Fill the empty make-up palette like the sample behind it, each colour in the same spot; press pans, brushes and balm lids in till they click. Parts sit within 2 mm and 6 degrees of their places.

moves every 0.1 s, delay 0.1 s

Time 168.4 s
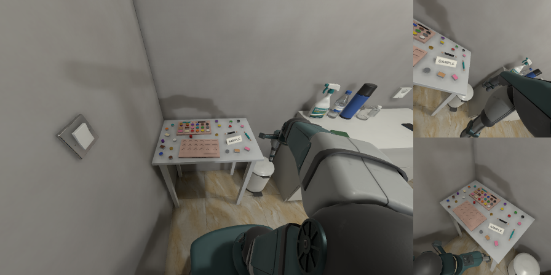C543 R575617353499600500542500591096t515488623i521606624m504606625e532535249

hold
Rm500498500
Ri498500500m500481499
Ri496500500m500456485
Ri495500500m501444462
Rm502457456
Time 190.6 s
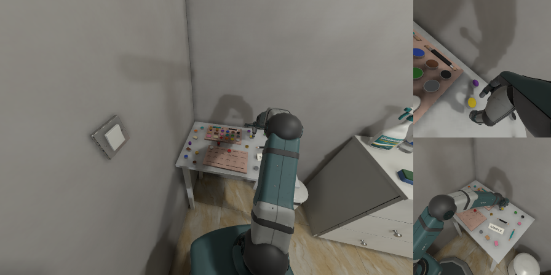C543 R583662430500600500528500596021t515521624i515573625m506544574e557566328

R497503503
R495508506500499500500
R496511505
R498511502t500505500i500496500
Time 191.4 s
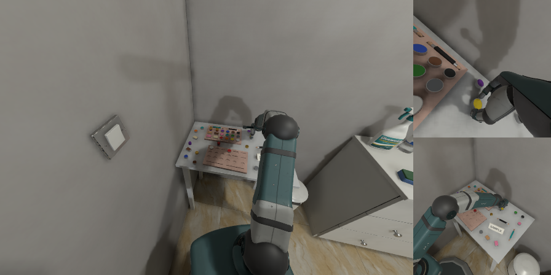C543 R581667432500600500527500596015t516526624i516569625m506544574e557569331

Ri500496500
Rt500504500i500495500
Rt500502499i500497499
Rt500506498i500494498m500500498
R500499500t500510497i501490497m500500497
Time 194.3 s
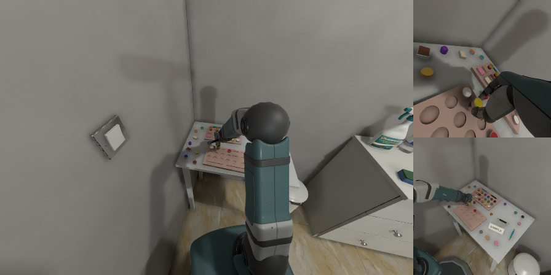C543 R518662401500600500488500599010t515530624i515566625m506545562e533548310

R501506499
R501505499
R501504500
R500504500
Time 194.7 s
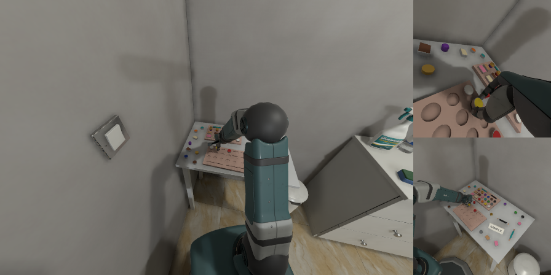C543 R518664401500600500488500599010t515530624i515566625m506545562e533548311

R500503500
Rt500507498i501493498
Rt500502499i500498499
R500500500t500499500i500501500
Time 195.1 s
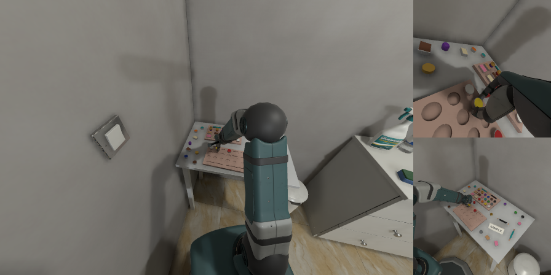C543 R518665401500600500488500599011t515529624i515565625m506545562e533549312

Rt500497500i500503500
Rt500497500i500503500
hold
R500499501t500495500i500505500m500500501
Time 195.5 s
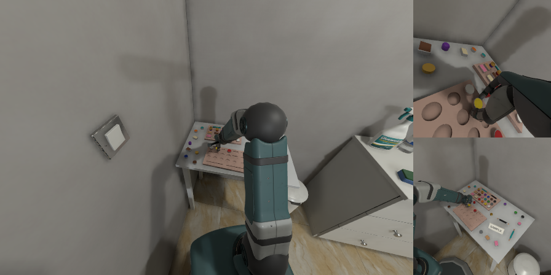C543 R518665401500600500488500599015t515526624i515568625m506545562e532549312

R500494500t500495500m500499506
R500490500i500503500m500500507
R500492499m500500506
Rm500500506
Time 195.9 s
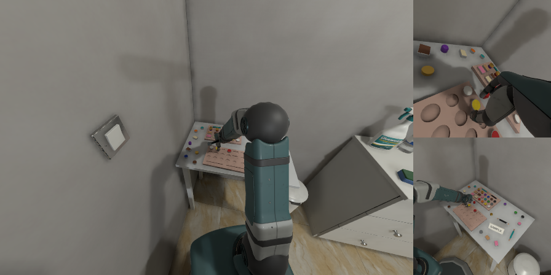C543 R518662401500600500488500599022t515522624i515573625m506544568e533548311

Rm500500502
Rm500500502
R499499502m500500503
R493495510500499500500i500499500
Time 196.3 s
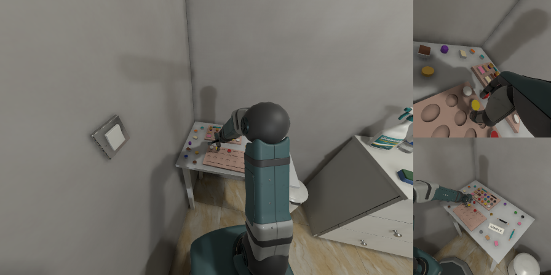C543 R518662401500600500488500599022t515521624i515573625m506544571e533548310

R485491519500498500500m500500502
R477491530500496500500m500500501
R471494537500496500500
R468497541500495500500
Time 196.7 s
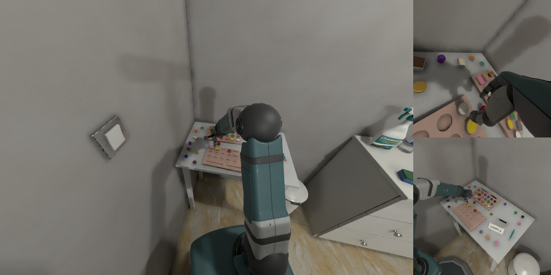C543 R510659411500600500484500599022t515521624i515573625m506544574e531550314

R467499541501496500500
R467500541501496500500
R467501541501496500500
R467503541501497500500
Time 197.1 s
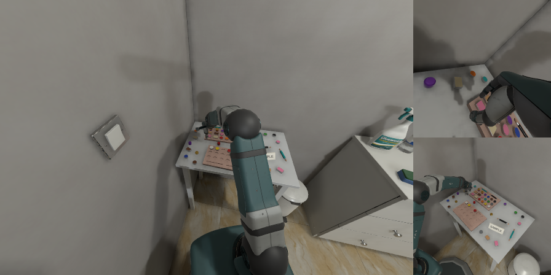C543 R497658428500600499477501597022t515521624i515572625m506544574e525561325

R468504539501497501500
R473506532
R480506524501498500500
R487505517
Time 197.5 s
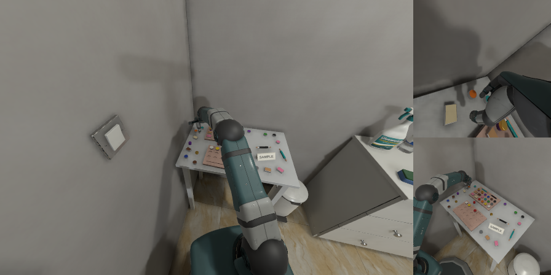C543 R485661443500600499474500596022t515521624i515572625m506544574e519577335

R492504510
R496502504
R499501501
R500500500500500500500
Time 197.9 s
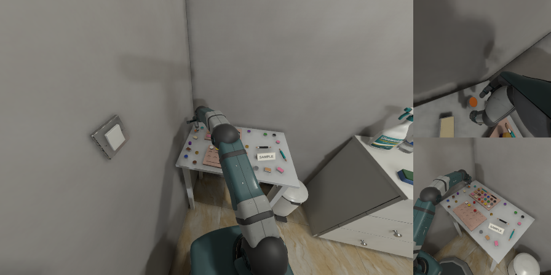C543 R482662447500600500472500596022t515521624i515572625m506544574e517584339

hold
hold
R496504503
R493508506500499500500
R495512505
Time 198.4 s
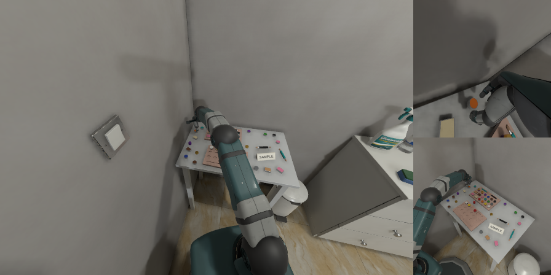C543 R480663448500600500472500596022t515521624i515572625m506544574e516585339

R499511502t500504500i500496500
R500508500
R500506500t500504500i500496500
Rt500504500i500496500
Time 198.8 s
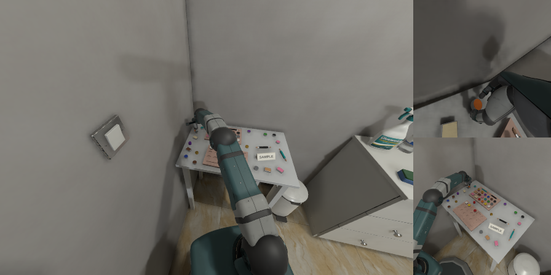C543 R480667449500600500472500596017t515524624i515570625m506544574e516590341

Ri500496500
Rt500503500i500496500
Rt500504500i500496500
Rt500501500i500499500
Rt501504499i501495499m500500499
R500499500t500508498i501491498m500500497
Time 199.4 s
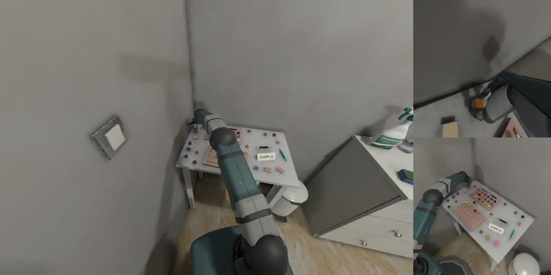C543 R480668449500600500472500596012t515528624i515566626m506544574e516590341

R500492500t501509497i502490497
R502485499t500511497i501489497m500500497
R508483492500501500500m500500497
R516484483500502500500t501511498m500500497
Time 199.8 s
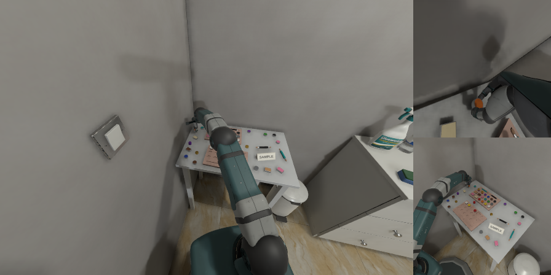C543 R480665449500600500472500596011t515528624i516564625m506544571e516588340

R525487473500503500500m500500497
R532491466500503500500
R535494463500504500500m500500497
R536496462499504500500
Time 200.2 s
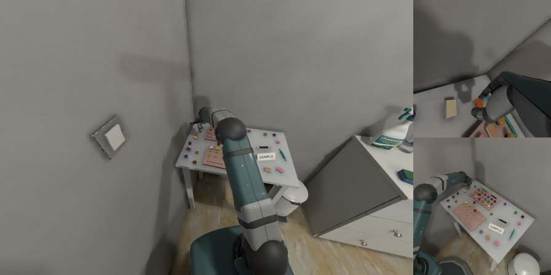C543 R490659438500600501475499597010t515529624i515564625m506544568e521571333

R536498462499504500500
R537499462499505500500m500500497
R537501463499505500500
R537502463499505500500
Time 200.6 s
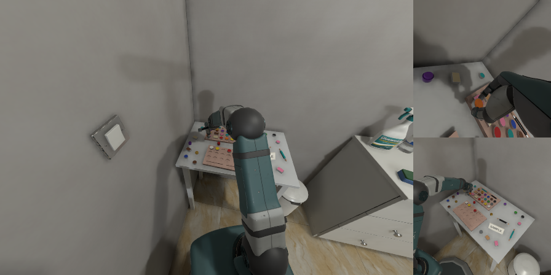C543 R505658422500600501482499598010t515529624i515564625m506544565e527557322

R537503463499505500500m500501499
R535504464499505500500
R530505470499505500500
R523506477499504500500
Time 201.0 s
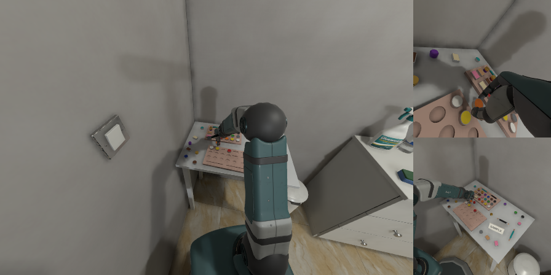C543 R520659406500600501490499599011t515529624i515564625m507545563e533548312

R516505485
R510504491500501500500
R505502496500501500500
R502501499
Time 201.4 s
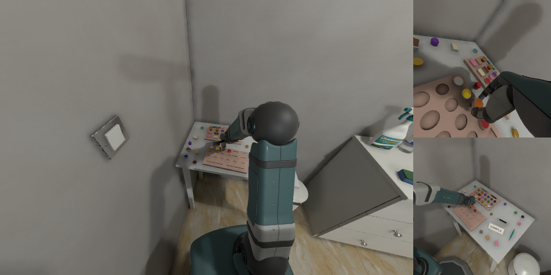C543 R527661399500600500494500600011t515529624i515564625m507545563e536546308

hold
hold
R500503501
R500507502
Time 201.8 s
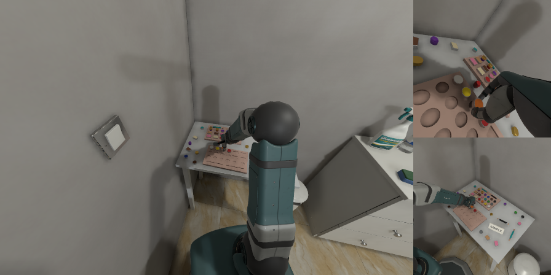C543 R527662398500600500495500600011t515529624i515564625m507545563e536546308

R500507502
R500505501
R500504500
R500503500
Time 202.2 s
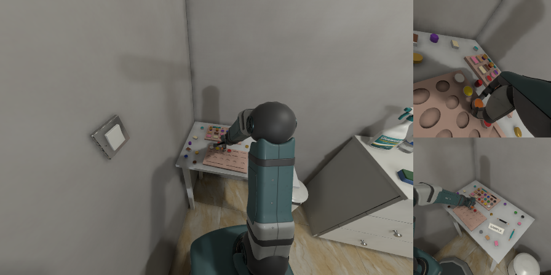C543 R527664399500600500495500600011t515529624i515564625m507545563e536547310

R500502500
Rt500508498i501493498
Rt500503499i500498499
Rt500499500i500501500
R501500500t500497500i500503500
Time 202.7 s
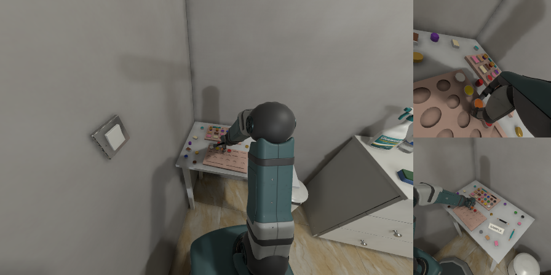C543 R527665399500600500495500600012t515528624i515565625m507545563e536548311

Rt500497500i500503500
R500500500
R500499500t500495500i500505500m500500501
R500494500t500495500m500499505
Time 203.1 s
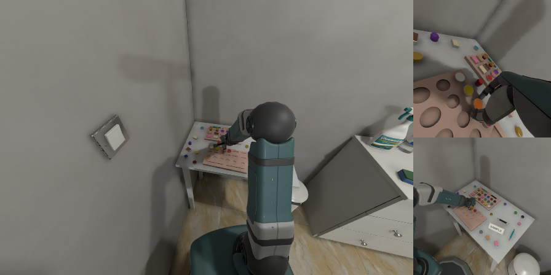C543 R527665399500600500495500600016t515525624i515568625m507545563e536548311

R500490500t500497500m500498507
R500492500i500502500m500498508
R500497500m500500506
Rm500501504
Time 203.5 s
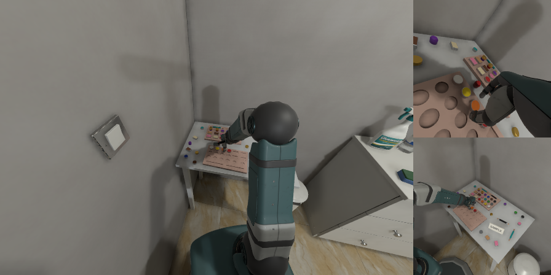C543 R527662399500600500495500600021t515521624i515572625m507543571e536546309

hold
R501499499
R509494493500502500500m500500501
R519489486500504500500
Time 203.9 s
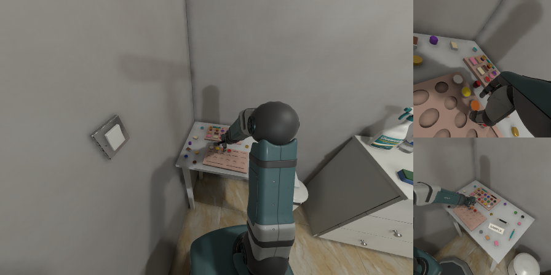C543 R528662398500600500495500600022t515521624i515573625m507544573e536546308

R530489477500506500500
R538493471500508500500
R543496469500510500500
R544498468499511500500
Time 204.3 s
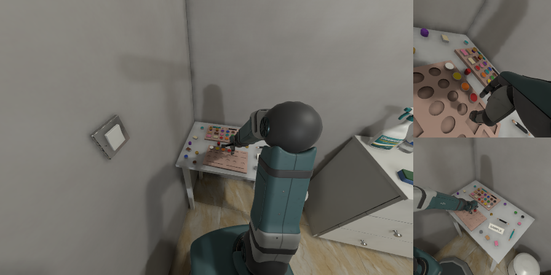C543 R541658388500600501505499600022t515521624i515573625m507544574e540542300

R544501468499511500500
R544502468500511500500
R545504468500512500500
R544506469499512500500
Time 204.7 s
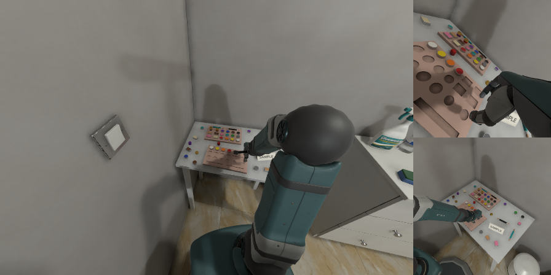C543 R558658375500600501522499598022t515521624i515573625m507544574e544538291

R537507474499510500500
R528507481500508499500
R520506487500505499500
R513506491499503499500
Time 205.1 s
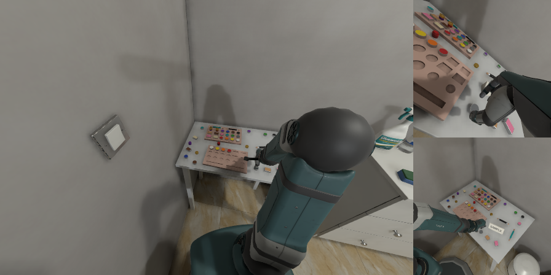C543 R571661365500600501535499594022t515521624i515573625m507544574e547537287

R507504495499502500500
R503501498500501500500
hold
hold
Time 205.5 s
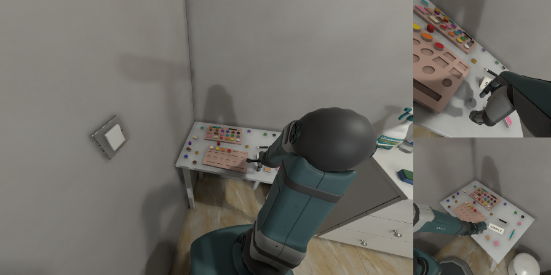C543 R574662363500600500537500593022t515521624i515573625m507544574e548538288

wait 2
R499504504500499500500
R497509508500498500500
R497511506
R499511502t500505500i500496500
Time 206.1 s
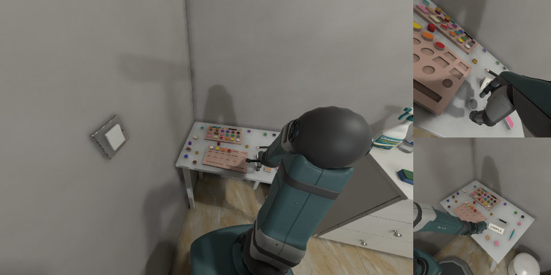C543 R573664365500600500536500593022t515521624i515573625m507544574e548538290

R500509500
R500506500t500505500i500496500
Rt500504500i500496500
Rt500504500i500496500
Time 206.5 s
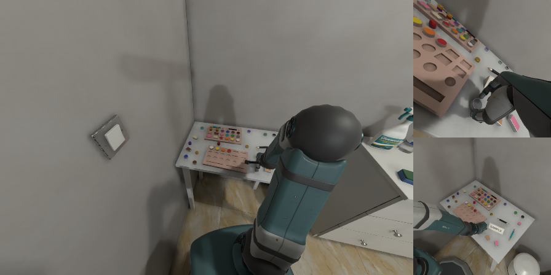C543 R573668365500600500536500593016t515525624i515569625m507544574e550540294

R500500500t500504500i500496500
Rt500504500i500495500
Rt500502499i500497499
Rt500506498i501494498m500500498
R500499500t501510497i502490497m500500497
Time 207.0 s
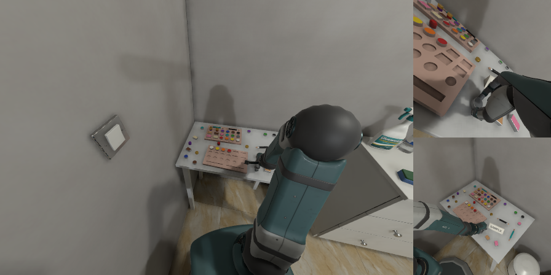C543 R573668365500600500536500593011t515528625i515566626m507544574e550540294

R500492500i502491498
R498485501i501491498m500500497
R490482504500497500500m500500497
R479483509500493500500m500500497
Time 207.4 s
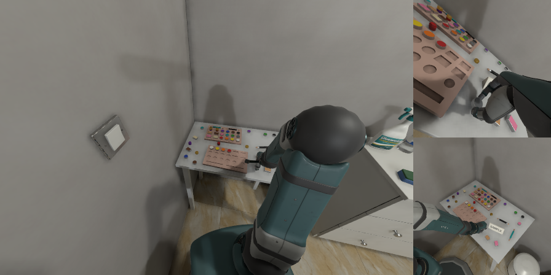C543 R573665365500600500536500593010t515529624i516565625m507544571e549539291

R465487515500490500500m500500497
R454490520500487500500
R449493522500486500500m500500497
R447496522500486501500
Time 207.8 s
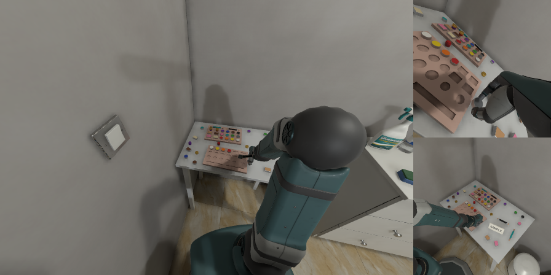C543 R560659371501600500522500598010t515529624i515565625m507544567e544537288

R446498522500487501500m500500497
R446500523500487501500
R446501523500487501500
R446502522500488501500m500501499
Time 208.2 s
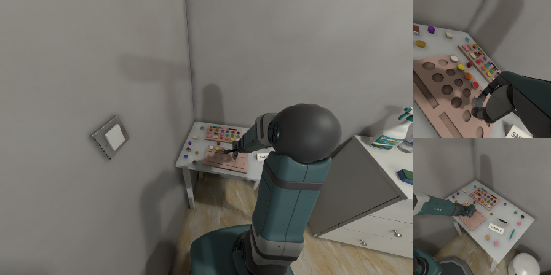C543 R539657380501600500503500600010t515529624i515565625m507544564e539539293

R446504521501488501500
R448506520501489501500
R456507517500491501500
R466507513500494501500
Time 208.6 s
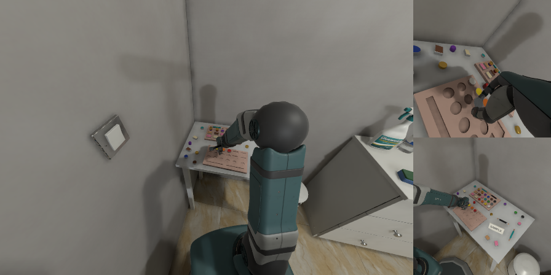C543 R518659389501600500486500599011t515529624i515565625m507545563e533542301

R477506509500496501500
R485505505
R492503502
R497501500501499500500
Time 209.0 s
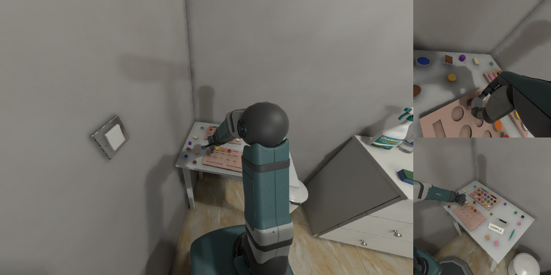C543 R507662394500600500479500598011t515529624i515565625m507545563e529546306

hold
hold
R500503500
R501506500
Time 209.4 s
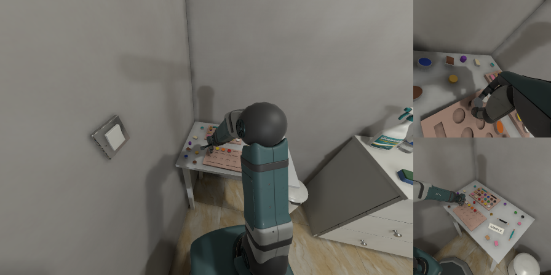C543 R506662394500600500478500598011t515529624i515565625m507545563e529546307

R501507500
R500505500
R500504500
R500503500
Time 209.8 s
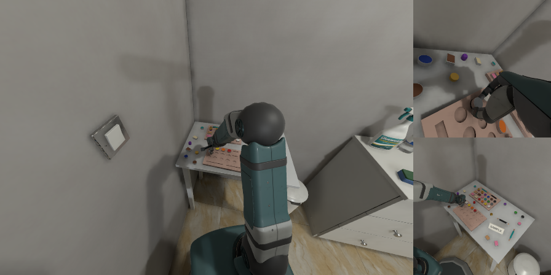C543 R507664394500600500479500598011t515529624i515565625m507545563e529547308

hold
Rt500507498i501493498
Rt500502500i500498500
Rt500499500i500501500
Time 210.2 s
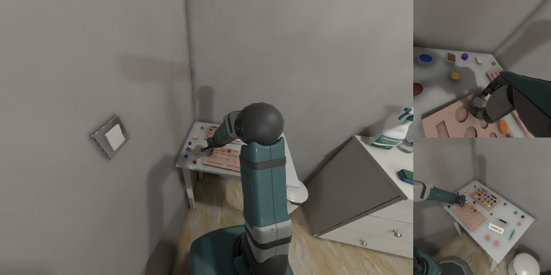C543 R506665394500600500479500598011t515529624i515565625m507545563e529547309

Rt500497500i500503500
hold
hold
R500499500
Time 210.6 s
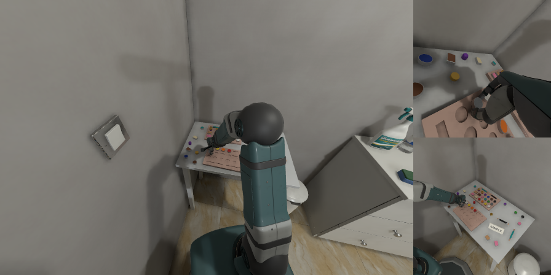C543 R506665394500600500479500598014t515527624i515568625m507545563e529547309

R500494499
R501489497t500499500m500499503
R501491497m500500506
Rm500500506
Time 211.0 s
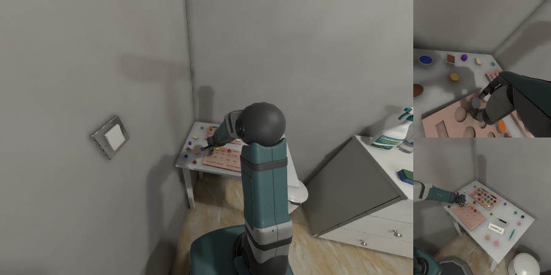C543 R507663393500600501479500598015t515526624i515568625m507544564e529546307

Rt500499500m499500506
Rm499499505
R502499501500501500500t500496500i500504500
R511496505500503500500m500500502
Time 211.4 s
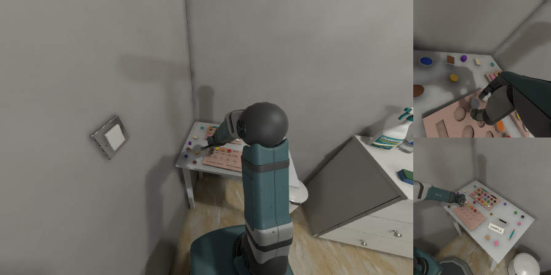C543 R507662393500600500479500598016t515525624i515569625m506544571e529545306

R523493510500505500500m500500502
R535493515500508500500
R543494518500510500500m500500501
R548496519500510500500
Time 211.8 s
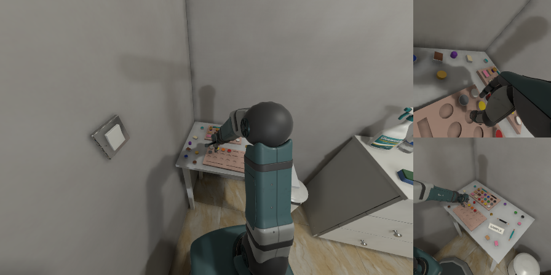C543 R515660397500600500486500599021t515522624i515572625m506543574e532545307

R549497519500510500500
R549498520500510500500
R550499520500509500500
R550500519500509499500
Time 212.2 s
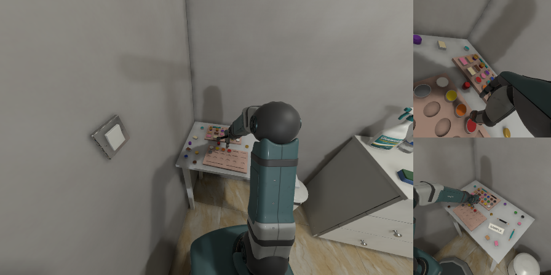C543 R535658405499600500501500600021t515522624i515573625m506543574e538547310

R550499519500509499500
R549499519500509500500
R549500520501508500500
R549500519501508499500
